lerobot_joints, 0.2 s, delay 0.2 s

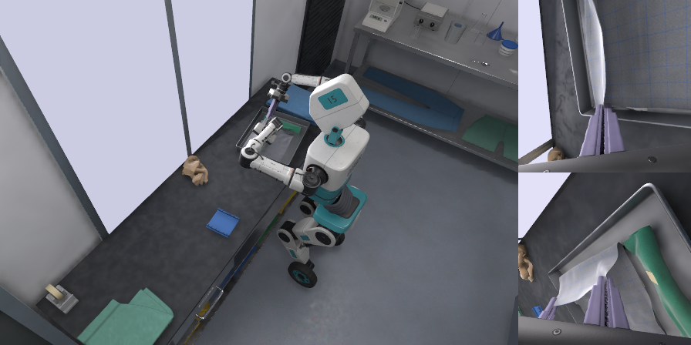R joints 96 46 -103 66 132 -72 42, 576 -219 99, 3 58 -81, -49 -70 -52, 2. L joints 95 15 -97 101 63 -86 11, 525 22 87, 50 6 -86, -84 -20 -50, 2. Torso joints 252. Base. Camera -290 1231 1639, 33 -53 -78, -81 -58 6
{"right_j1.pos": 96.4, "right_j2.pos": 45.7, "right_j3.pos": -103.0, "right_j4.pos": 66.0, "right_j5.pos": 132.0, "right_j6.pos": -72.3, "right_j7.pos": 42.2, "right_grip.pos": 1, "left_j1.pos": 94.9, "left_j2.pos": 15.2, "left_j3.pos": -96.6, "left_j4.pos": 101.4, "left_j5.pos": 63.2, "left_j6.pos": -86.1, "left_j7.pos": 11.2, "left_grip.pos": 2, "t1.pos": 251.8, "forward.pos": 0.0, "left.pos": 0.0, "turn_left.pos": 0.0}

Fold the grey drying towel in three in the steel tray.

{"right_j1.pos": 94.9, "right_j2.pos": 48.0, "right_j3.pos": -102.5, "right_j4.pos": 70.9, "right_j5.pos": 128.8, "right_j6.pos": -71.3, "right_j7.pos": 34.9, "right_grip.pos": 1, "left_j1.pos": 93.7, "left_j2.pos": 12.6, "left_j3.pos": -99.8, "left_j4.pos": 105.6, "left_j5.pos": 58.0, "left_j6.pos": -89.1, "left_j7.pos": 18.2, "left_grip.pos": 2, "t1.pos": 251.8, "forward.pos": -0.1, "left.pos": 0.0, "turn_left.pos": 0.0}
